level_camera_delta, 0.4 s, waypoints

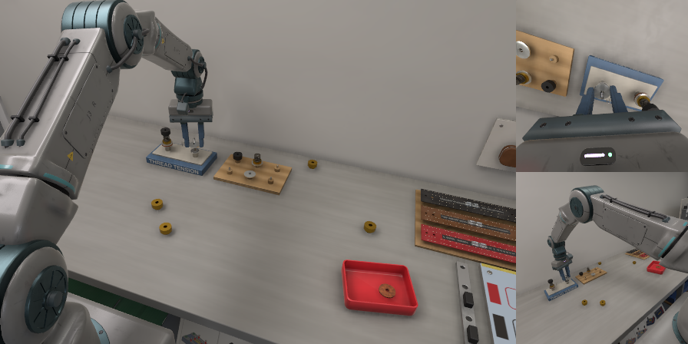R -164 542 888, 1 100 -1, -100 1 -5, 29. Base. Camera 1435, 2 58 81, 100 -3 0

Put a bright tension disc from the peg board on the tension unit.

R500510500500500501494 B500500500
